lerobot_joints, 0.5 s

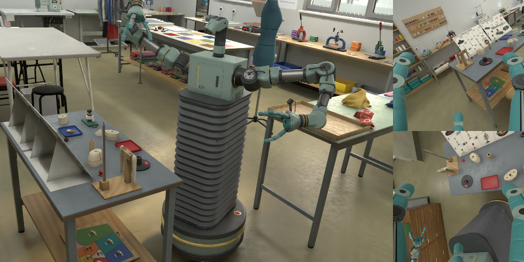R joints 146 64 -83 103 -102 127 -15, 362 -303 576, 49 33 -81, -75 -31 -58, 142, tips 0 -82 147, 71 41 147, -71 41 147. L joints 44 113 -81 109 6 72 126, 333 435 303, 64 -77 -7, -76 -64 13, 142, tips 0 82 147, 71 -41 147, -71 -41 147. Torso joints 335. Base. Camera 1840 956 882, -80 -46 -38, -53 85 8
{"right_j1.pos": 146.0, "right_j2.pos": 64.2, "right_j3.pos": -83.0, "right_j4.pos": 103.2, "right_j5.pos": -102.3, "right_j6.pos": 126.6, "right_j7.pos": -15.4, "right_grip.pos": 100, "right_thumb_x.pos": 0.0, "right_thumb_y.pos": -81.9, "right_thumb_z.pos": 146.6, "right_index_x.pos": 70.7, "right_index_y.pos": 40.8, "right_index_z.pos": 146.7, "right_middle_x.pos": -70.8, "right_middle_y.pos": 40.9, "right_middle_z.pos": 146.7, "left_j1.pos": 43.7, "left_j2.pos": 113.4, "left_j3.pos": -81.1, "left_j4.pos": 108.7, "left_j5.pos": 6.3, "left_j6.pos": 71.7, "left_j7.pos": 125.7, "left_grip.pos": 100, "left_thumb_x.pos": 0.0, "left_thumb_y.pos": 82.0, "left_thumb_z.pos": 146.6, "left_index_x.pos": 71.1, "left_index_y.pos": -41.1, "left_index_z.pos": 146.5, "left_middle_x.pos": -71.1, "left_middle_y.pos": -41.0, "left_middle_z.pos": 146.5, "t1.pos": 335.2, "forward.pos": 0.0, "left.pos": 0.0, "turn_left.pos": 0.0}

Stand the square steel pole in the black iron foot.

{"right_j1.pos": 147.5, "right_j2.pos": 76.3, "right_j3.pos": -105.2, "right_j4.pos": 103.1, "right_j5.pos": -128.8, "right_j6.pos": 113.3, "right_j7.pos": -44.7, "right_grip.pos": 100, "right_thumb_x.pos": 0.0, "right_thumb_y.pos": -81.8, "right_thumb_z.pos": 146.7, "right_index_x.pos": 70.7, "right_index_y.pos": 40.8, "right_index_z.pos": 146.8, "right_middle_x.pos": -70.7, "right_middle_y.pos": 40.8, "right_middle_z.pos": 146.8, "left_j1.pos": 43.7, "left_j2.pos": 113.3, "left_j3.pos": -81.2, "left_j4.pos": 108.7, "left_j5.pos": 6.3, "left_j6.pos": 71.8, "left_j7.pos": 125.6, "left_grip.pos": 100, "left_thumb_x.pos": 0.0, "left_thumb_y.pos": 82.0, "left_thumb_z.pos": 146.6, "left_index_x.pos": 71.1, "left_index_y.pos": -41.1, "left_index_z.pos": 146.5, "left_middle_x.pos": -71.1, "left_middle_y.pos": -41.0, "left_middle_z.pos": 146.5, "t1.pos": 335.8, "forward.pos": 0.0, "left.pos": 0.0, "turn_left.pos": 0.0}
